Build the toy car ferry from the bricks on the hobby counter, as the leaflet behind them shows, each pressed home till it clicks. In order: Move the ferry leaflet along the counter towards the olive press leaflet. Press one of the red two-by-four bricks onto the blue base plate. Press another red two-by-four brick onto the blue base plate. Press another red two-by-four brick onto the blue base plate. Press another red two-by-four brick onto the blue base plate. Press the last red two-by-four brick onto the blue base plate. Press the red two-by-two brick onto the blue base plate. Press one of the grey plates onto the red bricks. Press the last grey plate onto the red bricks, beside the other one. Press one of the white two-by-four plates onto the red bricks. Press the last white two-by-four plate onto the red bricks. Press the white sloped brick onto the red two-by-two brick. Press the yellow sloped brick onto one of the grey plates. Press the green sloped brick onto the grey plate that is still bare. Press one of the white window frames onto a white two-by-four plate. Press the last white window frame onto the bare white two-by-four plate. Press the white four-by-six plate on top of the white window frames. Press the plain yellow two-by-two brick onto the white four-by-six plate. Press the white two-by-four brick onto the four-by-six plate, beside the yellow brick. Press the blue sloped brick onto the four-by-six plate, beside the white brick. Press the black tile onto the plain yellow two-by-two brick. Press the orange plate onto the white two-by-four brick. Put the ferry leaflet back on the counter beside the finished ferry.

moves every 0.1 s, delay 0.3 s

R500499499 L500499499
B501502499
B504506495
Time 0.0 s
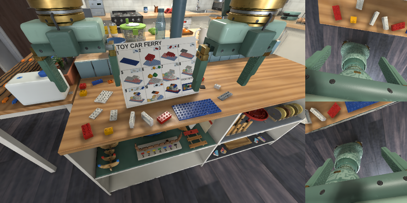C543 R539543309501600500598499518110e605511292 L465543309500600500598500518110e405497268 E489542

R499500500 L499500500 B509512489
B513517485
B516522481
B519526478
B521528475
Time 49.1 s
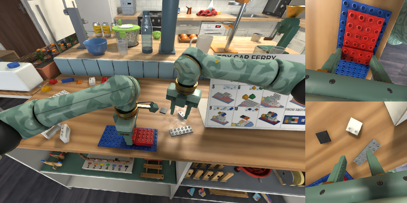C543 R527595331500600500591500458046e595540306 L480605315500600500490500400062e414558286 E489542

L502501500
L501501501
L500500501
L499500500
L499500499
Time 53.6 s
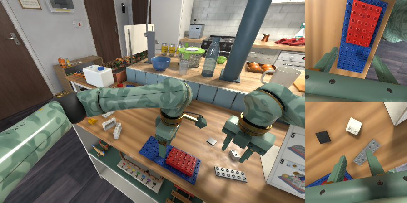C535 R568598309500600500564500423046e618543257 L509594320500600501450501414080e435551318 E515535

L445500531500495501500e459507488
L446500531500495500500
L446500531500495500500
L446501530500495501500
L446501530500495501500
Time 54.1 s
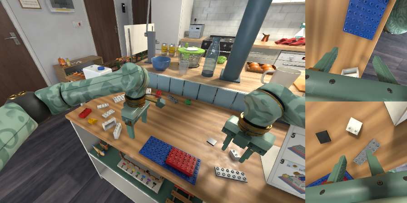C535 R568598309500600500564500423046e619543257 L480592336500600500457500410080e411552312 E515535

L446500530501495500500
L445500530501495500500
L446500530501496501500
L446500531500496501500
L447501530500496501500
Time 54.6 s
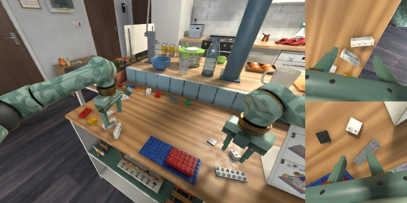C535 R568598309500600500564500423046e619543257 L452593353501600500465500406080e398552305 E515535

L447501530501496500500
L447503530501496500500
L453506527501497501500
L460509524501498501500
L472514516
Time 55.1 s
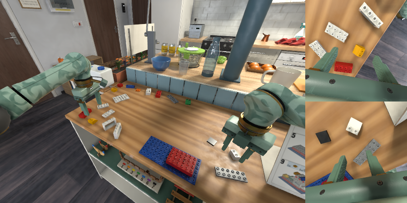C535 R568598309500600500564500423046e619543257 L423594370501600499472499404080e397553304 E515535

L484517509
L493512504
hold
hold
L501499500
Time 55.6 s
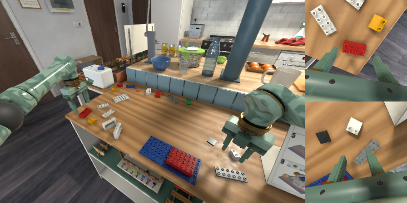C535 R568598309500600500564500423046e619543257 L406600379500600499475499403080e402554307 E515535

L501501500
L501507501
L502513501500499500500
L502517501
L500517500
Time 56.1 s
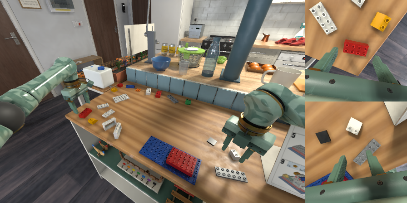C535 R568598309500600500564500423046e619543257 L407601379500600500475500403080e402555307 E515535

L500514499
L500509500
L500504500
hold
hold
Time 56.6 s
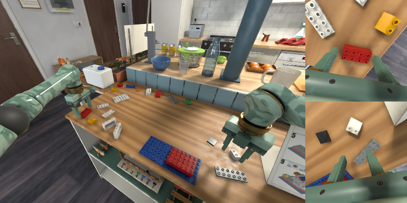C535 R568598309500600500564500423046e619543257 L407610380500600500476500403080e403558307 E515535

L500499499500500500460
L500499499500500500460
L500500499500500500460
L500500499500500500490
L500500500500500500490
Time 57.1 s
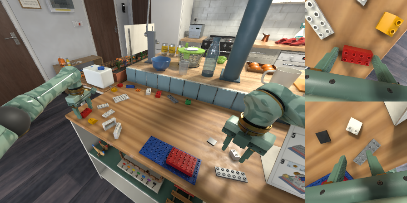C535 R568598309500600500564500423046e619543257 L407610380500600500476500403063e403558307 E515535

L500500500500500500490
hold
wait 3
L502483498501501500500
L507467495
L522464486500502500500
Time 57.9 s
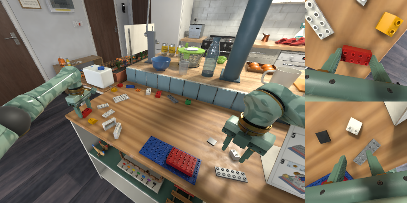C535 R568598309500600500564500423046e618543257 L407610380500600500476500403062e403558308 E515535

L540472477499503500500
L550482470499504500500
L554490468499504499500
L555495467499504499500
L556497467499505500500
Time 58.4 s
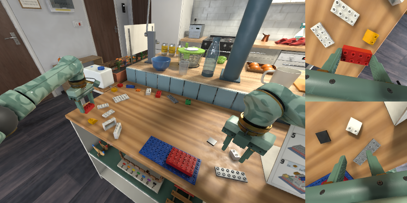C535 R568598309500600500564500423046e618543257 L422596371499600501471501404062e397555304 E515535

L557498467499505500500
L557498467499505499500
L556497467499506499500
L556498467499506499500
L556498467499505500500
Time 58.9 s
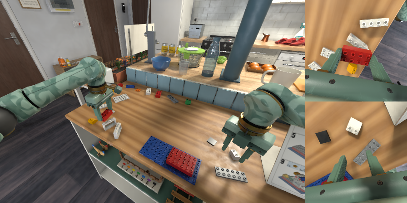C535 R568598309500600500564500423046e618543257 L451595354499600501463501407062e399554306 E515535

L556498467500505500500
L556497467500505499500
L556498467500505499500
L555499468500505500500e543499512
L554501468500504500500e546501510
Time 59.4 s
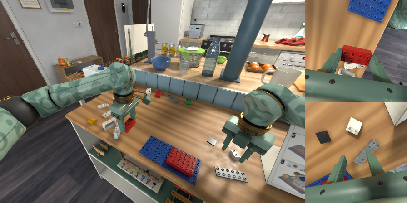C535 R568598309500600500564500423046e618543257 L481594337499600500455500411062e414552313 E515535

L550505470499503499500
L543508475500502499500
L530513482500502499500
L517516489
L507512495
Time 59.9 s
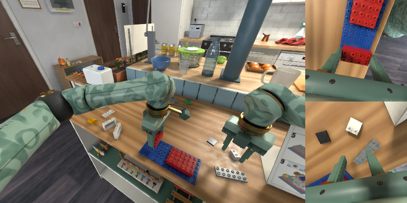C535 R568598309500600500564500423046e618543257 L508596321499600500449500414062e437552318 E515535

hold
hold
hold
L500502499
L501506499
L501511499
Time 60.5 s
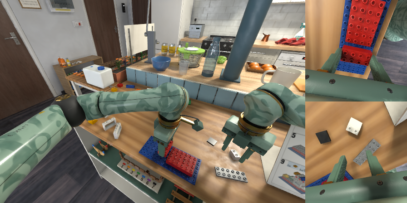C535 R568598309500600500564500423046e618543257 L513601318500600500448500415062e441556317 E515535

L500514499
L499513499
L499508500
L500504500
L500502500
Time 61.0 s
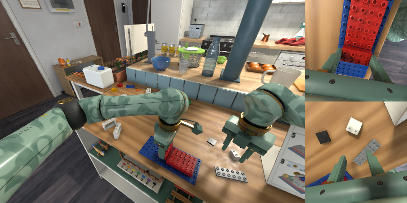C535 R568598309500600500564500423046e618543257 L513606318500600500448500415062e441560317 E515535

L500501499
L500501498
L501501498
L502501499
L501500501
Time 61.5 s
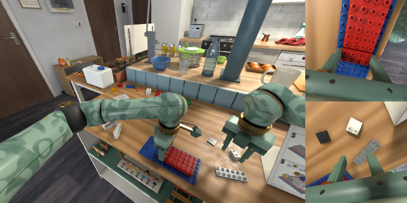C535 R568598309500600500564500423046e619543257 L513608318500600500448500415062e441561316 E515535

L500500501
hold
L499500499
hold
hold
hold
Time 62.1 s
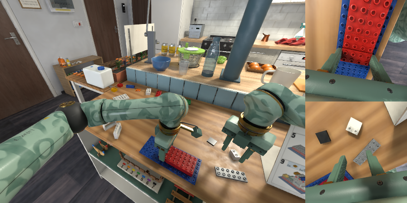C535 R568598309500600500564500423046e618543257 L513608318500600500448500415062e441561316 E515535

L499504500
L499508500e500509498
L499512500e500512497
L499515500e500512497
L499513499e500510498
R500500501
L499507499
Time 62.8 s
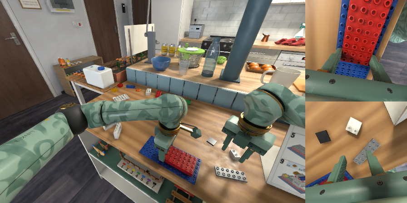C535 R568598309500600500564500423046e619543257 L513609318500600500448500415062e442563316 E515535

L499502499
L499500499
L499498500
hold
L500499499500500500510
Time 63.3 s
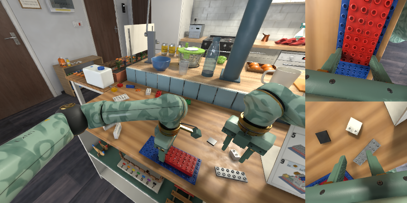C535 R568598309500600500564500423046e618543257 L513608317500600500448500415062e441562316 E515535

L500500499500500500508
L500500499
hold
hold
hold
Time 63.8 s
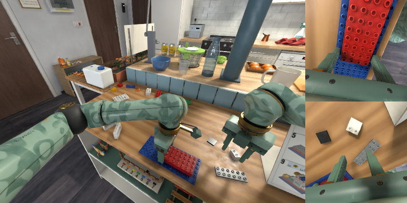C535 R568597309500600500564500423046e618543257 L513608318500600500448500415070e441562316 E515535

L498485503
L496473510500500500510
L490477523
L486489534
L485497534
L488499526
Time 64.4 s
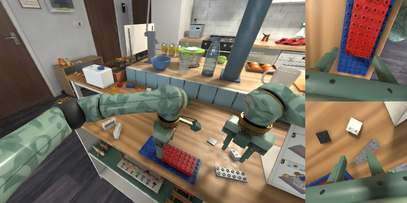C535 R568597309500600500564500423046e618543257 L511601323500600500448500415080e440556317 E515535

L494499514
hold
hold
hold
hold
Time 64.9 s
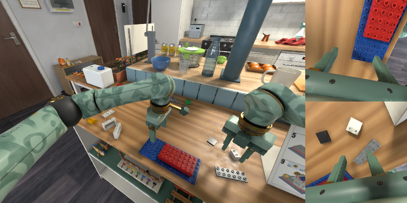C535 R568597309500600500564500423046e618543257 L506600334500600500448500415080e437556317 E515535

hold
B501505496
B503513490
B506523483
B509532476
B512541468
L499500500 B514548462
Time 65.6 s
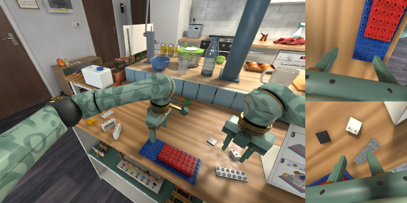C535 R568598309500600500564500423046e617543257 L506600334500600500448500415080e436556319 E515535

B516554457
B518559454
B519563451
B520565449
B521567448
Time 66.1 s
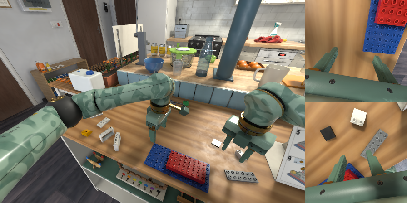C535 R568597309500600500564500423046e616543256 L506600334500600500448500415080e436556320 E515535

B520566449
B519565450
B518562452
B517556456
B515550461
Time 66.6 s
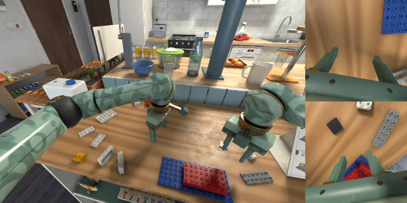C535 R568598309500600500564500423046e616543256 L506600334500600500448500415080e436556320 E515535

B513544466
B510536473
B507527480
B505517487
B502507494
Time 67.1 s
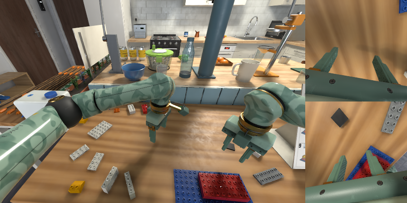C535 R568597309500600500564500423046e618543256 L506600334500600500448500415080e437556318 E515535

hold
hold
hold
hold
hold
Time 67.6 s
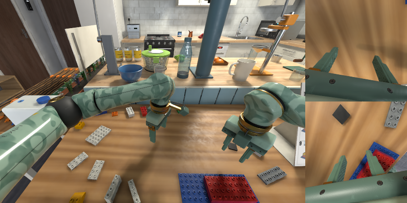C535 R568598309500600500564500423046e618543257 L506600334500600500448500415080e437556317 E515535

hold
L493497517501494498500
L486495535501486496500
L480494549501478492500
L478493556501471490500
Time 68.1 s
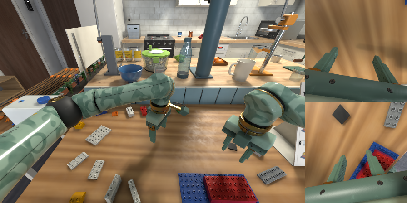C535 R568598309500600500564500423046e618543257 L505600337501600501451501413080e436556317 E515535

L477492560500466488500
L477493561499465487500
L478496558499469488500
L480500551499475490500
L486506537499483493500
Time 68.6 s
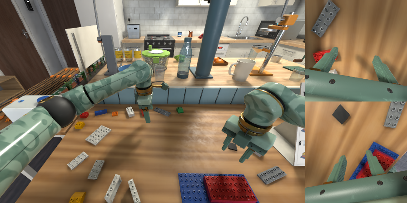C535 R568597309500600500564500423046e618543257 L494597366517598504502504400080e432556317 E515535

L492511523500491496500
L496509511501496499500
hold
hold
hold
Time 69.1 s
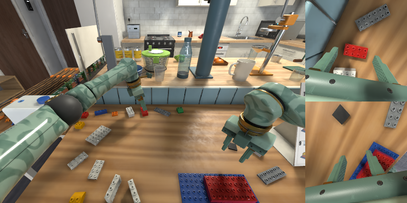C535 R568598309500600500564500423046e618543256 L488600384526596507529499404080e437555317 E515535

L503507497
L504514496500501499500
L503518497
L501518498
L500513499
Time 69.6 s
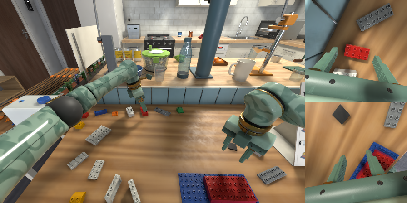C535 R568598309500600500564500423046e618543257 L489603383526596508529500404080e437557317 E515535

L500509499
L500504500
hold
hold
L500499499501500500460
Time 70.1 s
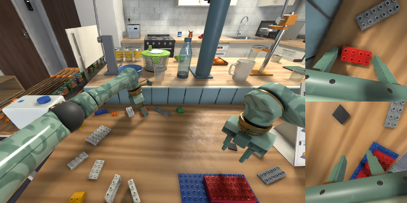C535 R568597309500600500564500423046e618543257 L489610383527596508528500404080e437561316 E515535

L500499499501500500460
L500499499500500500460
L499499500500500500490
L500499500500500500490
L500499499500500500490
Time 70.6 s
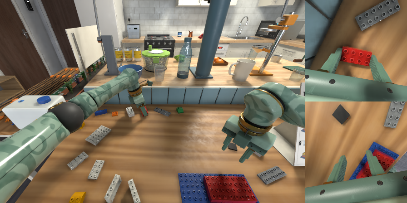C535 R568598309500600500564500423046e619543257 L489610383527596508528500404062e437561316 E515535

L500499499
hold
hold
hold
hold
E496506
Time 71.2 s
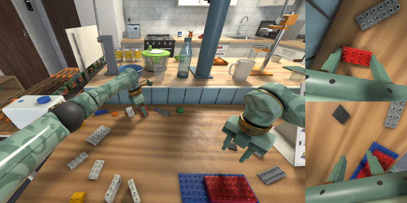C535 R568598309500600500564500423046e618543257 L489610383527596508528500404062e437561316 E515535

E487519
E479531
E480529
hold
hold
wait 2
